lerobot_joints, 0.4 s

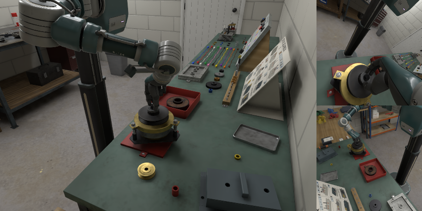R joints 87 64 -105 92 124 -84 -112, 423 -273 160, 0 0 -100, -68 73 0, 25, tips 15 27 124, 24 66 126, 7 67 125, -10 40 66, -22 39 60. Torso joints 826. Base. Camera 713 -849 534, -37 78 -51, 91 42 -2
{"j1.pos": 87.5, "j2.pos": 64.4, "j3.pos": -105.3, "j4.pos": 92.4, "j5.pos": 123.8, "j6.pos": -84.3, "j7.pos": -112.1, "grip.pos": 26, "thumb_x.pos": 15.1, "thumb_y.pos": 26.7, "thumb_z.pos": 124.3, "index_x.pos": 23.8, "index_y.pos": 66.3, "index_z.pos": 125.5, "middle_x.pos": 6.6, "middle_y.pos": 66.9, "middle_z.pos": 125.0, "ring_x.pos": -10.1, "ring_y.pos": 40.5, "ring_z.pos": 65.8, "little_x.pos": -21.5, "little_y.pos": 38.7, "little_z.pos": 59.6, "t1.pos": 826.1, "forward.pos": 0.0, "left.pos": 0.0, "turn_left.pos": 0.0}

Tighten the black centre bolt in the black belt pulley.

{"j1.pos": 89.1, "j2.pos": 52.6, "j3.pos": -107.8, "j4.pos": 94.4, "j5.pos": 106.8, "j6.pos": -103.6, "j7.pos": -149.1, "grip.pos": 15, "thumb_x.pos": 15.2, "thumb_y.pos": 31.7, "thumb_z.pos": 124.3, "index_x.pos": 23.8, "index_y.pos": 60.2, "index_z.pos": 125.5, "middle_x.pos": 6.6, "middle_y.pos": 61.9, "middle_z.pos": 125.0, "ring_x.pos": -9.9, "ring_y.pos": 40.2, "ring_z.pos": 64.9, "little_x.pos": -21.3, "little_y.pos": 38.7, "little_z.pos": 59.7, "t1.pos": 827.2, "forward.pos": 0.0, "left.pos": 0.1, "turn_left.pos": 0.0}
